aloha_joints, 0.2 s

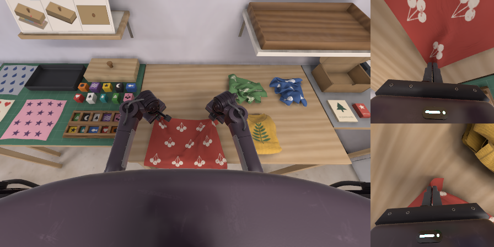R joints 3 2 -9 97 -21 -88 76, 499 -150 856, 21 0 -98, -70 -70 -15, 3. L joints 6 2 -6 94 -44 -87 -79, 501 146 856, 21 0 -98, -75 65 -16, 2. Torso joints 820. Base. Head 0 62. Camera 122 0 1512, 46 0 -89, 0 -100 0
[0.112, 0.041, -0.110, 1.643, -0.774, -1.526, -1.386, 0.02, 0.056, 0.040, -0.159, 1.696, -0.368, -1.532, 1.323, 0.02, 0.820, 0.000, 0.000, 0.000, 0.002, 1.082]

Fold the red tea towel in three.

[0.107, 0.042, -0.109, 1.651, -0.776, -1.526, -1.386, 0.00, 0.051, 0.041, -0.160, 1.704, -0.368, -1.533, 1.325, 0.00, 0.820, 0.019, 0.002, 0.000, 0.003, 1.082]
